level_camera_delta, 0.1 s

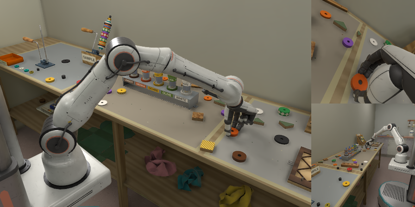R 353 695 973, 0 100 0, 70 0 72, 46, tips 21 32 176, 34 99 178, 9 99 178, -14 58 84, -30 58 76. Base. Camera 1518, 0 50 86, 100 -1 0

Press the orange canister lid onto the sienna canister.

R500500500500500500485t501517496i499490498m500492498r500501497l500501498 B500500500
